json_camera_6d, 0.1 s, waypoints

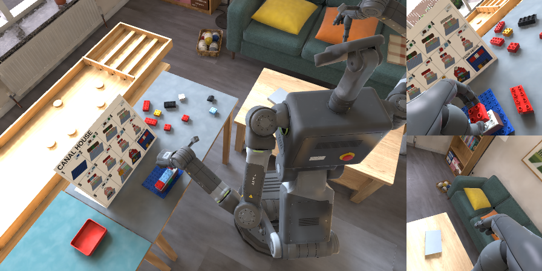R 578 -439 1171, 4 53 85, -5 -85 53, 96, tips 15 -12 123, 21 106 124, 4 106 125, -13 107 122, -28 104 102. L -144 128 1232, 4 53 85, 84 44 -31, 26, tips 15 -27 124, 24 -68 125, 6 -68 125, -10 -42 56, -22 -42 51. Base. Camera 1207, -4 -53 -85
{"right": {"position": [0.578, -0.439, 1.171], "rotation": [-0.998, 0.065, 0.004, -0.053, -0.848, 0.528], "gripper": 0.096, "thumb": [0.015, -0.012, 0.123], "index": [0.021, 0.106, 0.124], "middle": [0.004, 0.106, 0.125], "ring": [-0.013, 0.107, 0.122], "little": [-0.028, 0.104, 0.102]}, "left": {"position": [-0.144, 0.128, 1.232], "rotation": [0.541, -0.727, 0.423, 0.840, 0.442, -0.314], "gripper": 0.026, "thumb": [0.015, -0.027, 0.124], "index": [0.024, -0.068, 0.125], "middle": [0.006, -0.068, 0.125], "ring": [-0.010, -0.042, 0.056], "little": [-0.022, -0.042, 0.051]}, "base": [0.000, 0.000, 0.000]}

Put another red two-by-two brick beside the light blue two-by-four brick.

{"right": {"position": [0.578, -0.439, 1.171], "rotation": [-0.998, 0.066, 0.007, -0.053, -0.847, 0.529], "gripper": 0.096, "thumb": [0.015, -0.012, 0.123], "index": [0.021, 0.106, 0.124], "middle": [0.004, 0.106, 0.125], "ring": [-0.013, 0.107, 0.122], "little": [-0.028, 0.104, 0.102]}, "left": {"position": [-0.141, 0.129, 1.233], "rotation": [0.541, -0.727, 0.423, 0.840, 0.442, -0.314], "gripper": 0.011, "thumb": [0.018, -0.056, 0.113], "index": [0.022, -0.052, 0.120], "middle": [0.005, -0.052, 0.119], "ring": [-0.009, -0.041, 0.057], "little": [-0.022, -0.042, 0.051]}, "base": [0.000, 0.000, -0.001]}
